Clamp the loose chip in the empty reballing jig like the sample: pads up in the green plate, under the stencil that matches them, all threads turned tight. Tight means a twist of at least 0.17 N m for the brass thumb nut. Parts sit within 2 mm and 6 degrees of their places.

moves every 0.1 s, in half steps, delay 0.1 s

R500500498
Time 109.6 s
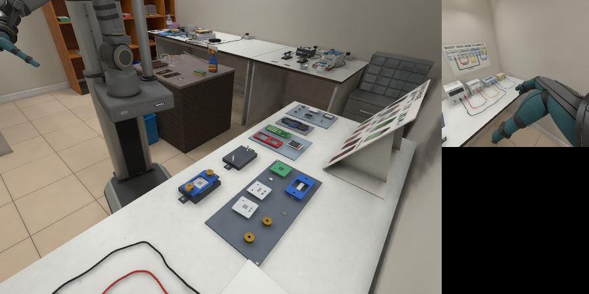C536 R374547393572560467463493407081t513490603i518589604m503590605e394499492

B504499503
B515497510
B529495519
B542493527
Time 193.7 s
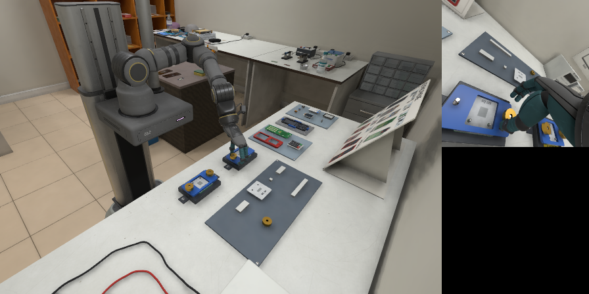C536 R519618399500600499542499409046t511506605i520564605m506565605e475555492

R509500475t502507500
R499500471t501510500e514506480
R487500471t499512500
R476500475t496513499
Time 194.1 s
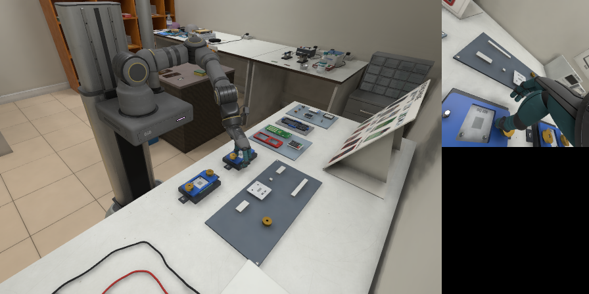C536 R521618395500600500542500409045t519507605i520564605m506565605e477555489

R468500484t493511499
R462500495t488508499
R468502508t487501500
R478502520t488495501
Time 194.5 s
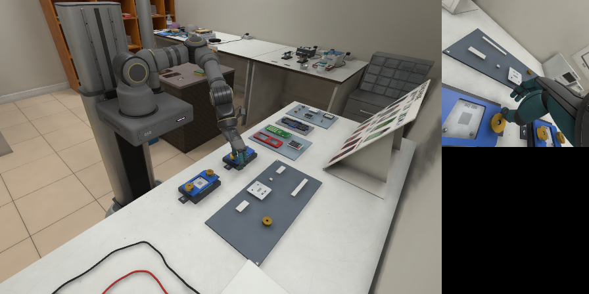C536 R517618393501600499541499409028t517524603i520564605m506565605e478555488

R491502527t492491501
R499502526t495489501
Rt499490501
Rt502493501
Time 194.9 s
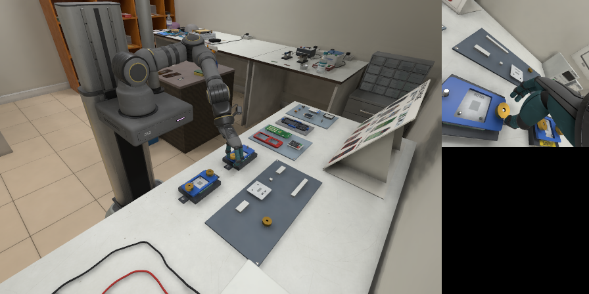C536 R515618397500600499542499409036t506516603i520564605m506565605e475554491

R500500500t504495501
Rt505499500
Rt504503500
R500500500
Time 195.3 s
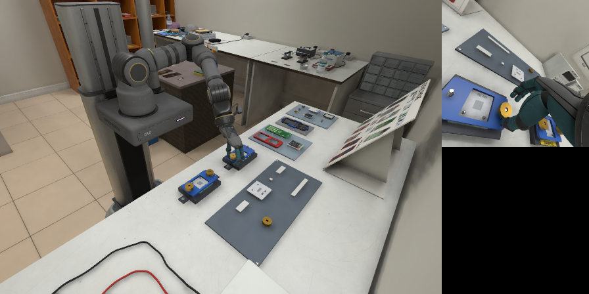C536 R515618398500600499542499409040t511512604i520564605m506565605e475554492

R508500503t503504500
R517500505
R524500502t503504500
R529498495t505505500e507512493
R525500486
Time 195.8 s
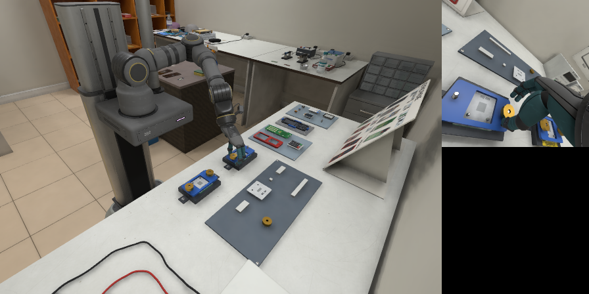C536 R517618399500600499542499409042t509510604i520564605m506565605e475554492

R518500477t505509500
R509500471t502511499
R498498469t500511499
R487498473t497510499
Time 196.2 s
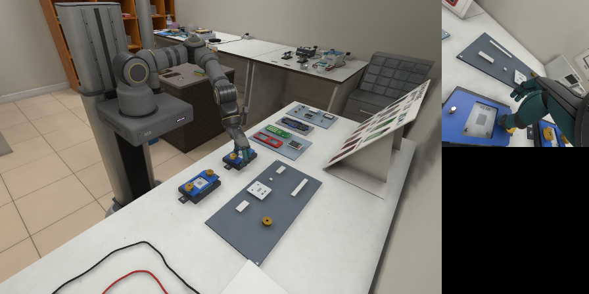C536 R521618397500600500542500409040t518512605i520564605m506565605e477555490

R476500477t495506499
R470500488t493502500
R467502500t492498500
R474502511t493495501
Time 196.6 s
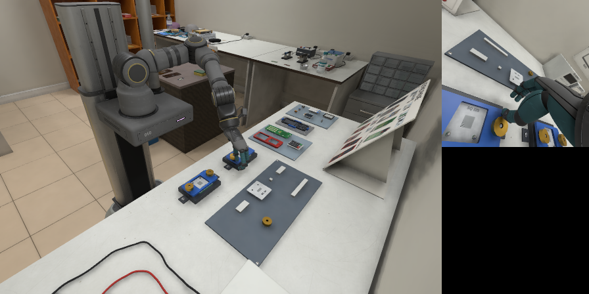C536 R518618393501600499542499409028t516524603i520564605m506565605e478554488

R478502518t494492501e486502522
R482500511t497490501
R482500501t499489501
R485500493t502495501
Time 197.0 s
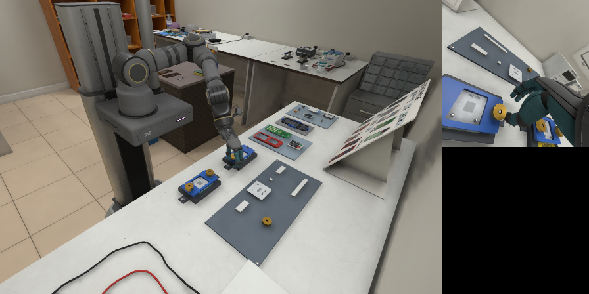C536 R514618395500600499542499409033t509519604i520564605m506565605e476554490

Rt503499500
hold
Rt502501500
hold
R501496496t501500500i500501500
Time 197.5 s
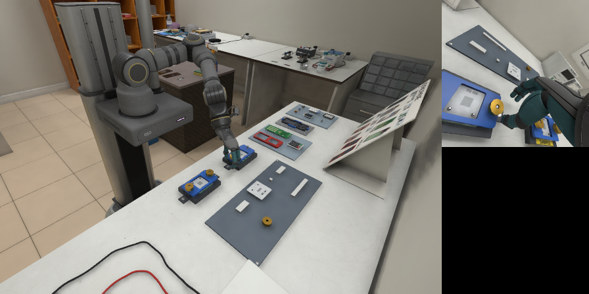C536 R512618395500600499542499409037t512515604i520564605m506565605e476554490

R504480491
R508464479500498500500
R519464451500494500500
R529476422500490500500e539494430
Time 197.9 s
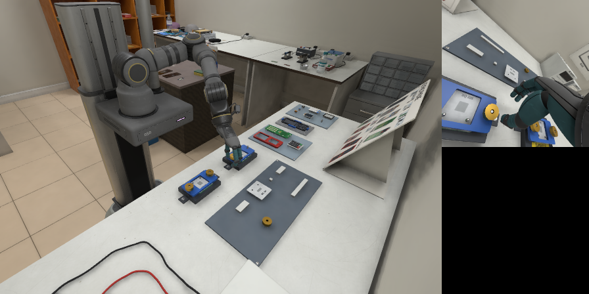C536 R514614391500600499543499410038t513515604i520565605m506565605e478552487

R539488397500490500500e548502403
R543496386500488500500e547510389
R546498382500488498500e540514381
R546500382500488498500e531518378
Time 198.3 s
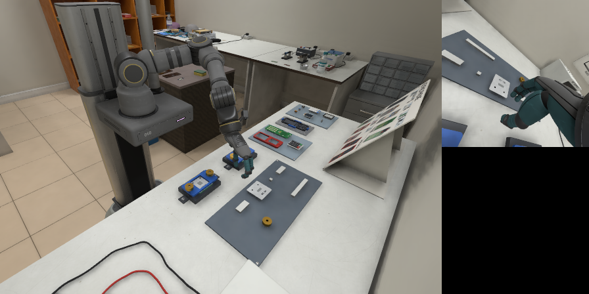C536 R521612373500600500549500413038t513515604i520565605m506565605e486553469

R544500384500488498500e518516379
R543500388500488498500e508520377
R539500397498488498500
R535502409498490498500
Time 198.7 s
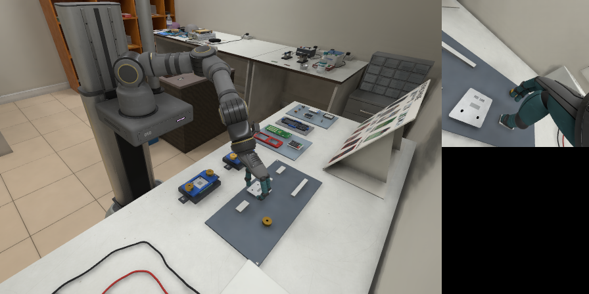C536 R528612355500600500554500416038t513515604i520565605m506565605e488555452

R530504424498492498500
R524510437
R516516458
R511518476
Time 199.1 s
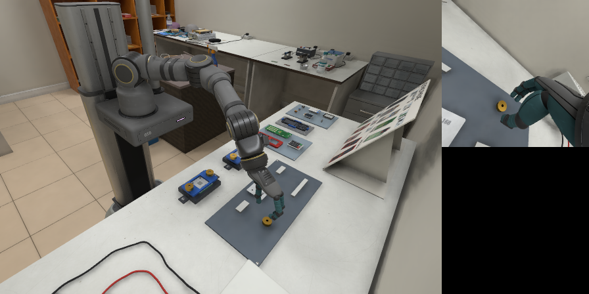C536 R533613342500600500558500419038t513515604i520565605m506565605e486558435

R504514491
hold
R500502500
hold
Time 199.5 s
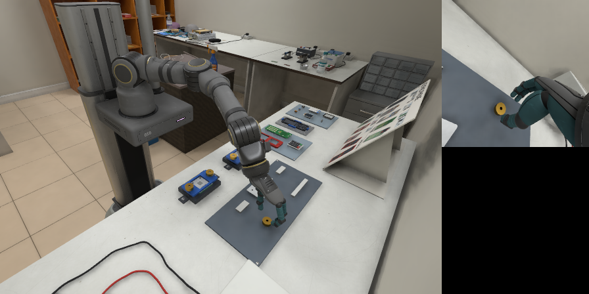C536 R534616340500600500558499419038t513515604i520565605m506565605e485560431

hold
R502514500500498500500
R504526501
R504536501
R502534500
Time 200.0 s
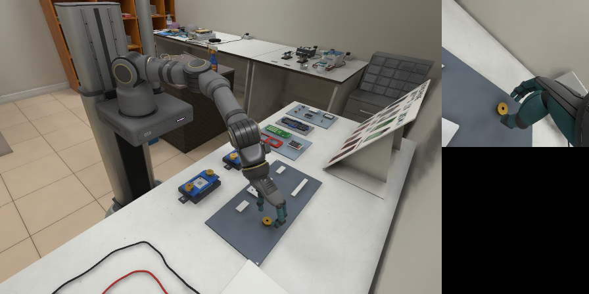C536 R535618340500600500559499419038t513515604i520565605m506565605e485561431

R500528500
R500520500e502516498
hold
hold
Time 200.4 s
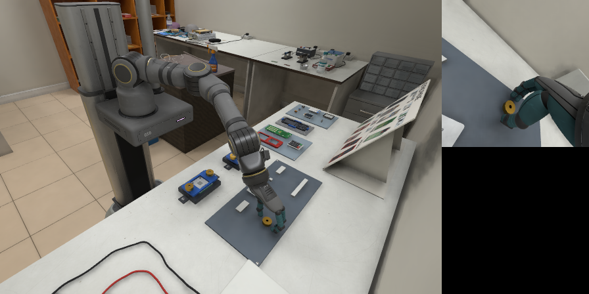C536 R535624341500600500559499419038t513515604i520565605m506565605e485565431

R500500500
Rt500503500i500497500m500498500
Rt500505500i500495500m500495500
Ri500495500
Rt500504500i500495500m500495500
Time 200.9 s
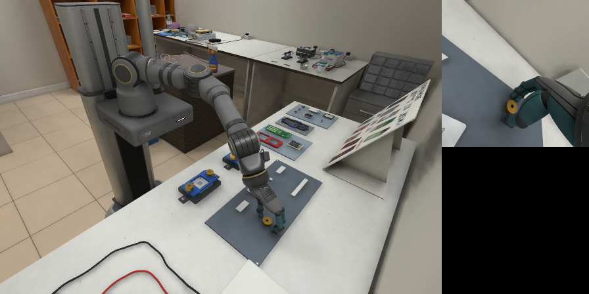C536 R535624341500600500559499419033t513517604i520562605m506563605e485565431

Rt500504500i500495500m500495500
Ri500495500m500495500
Rt500504500i500495500m500495500
Rt500504500i500495500m500495500
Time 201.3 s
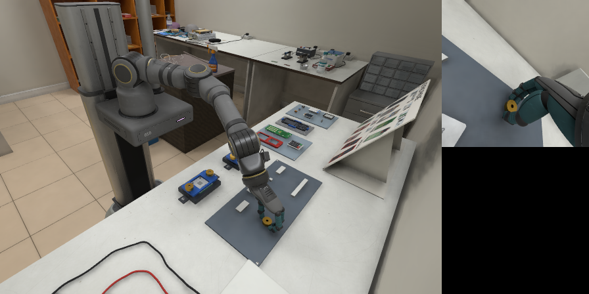C536 R535624341500600500559499419022t513521604i520555605m506556605e485565431

Rt500499500i500495500m499500500
Rt500503499i500499499m500499499
Rt500508498i499498499m500497499
Rt501510498i499498499m500496499
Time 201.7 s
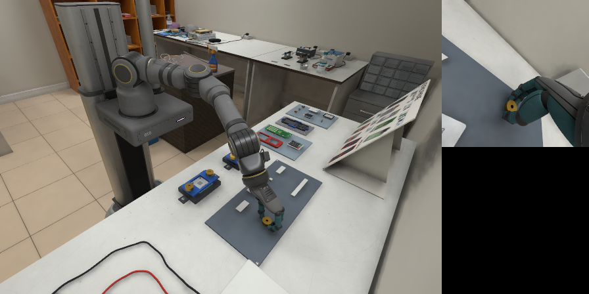C536 R535624341500600500559499419020t513522604i520553605m505554605e485565431

Rt501507498m500497499
R498494500m500496499
R498486500t500506499i499496499
R498472500
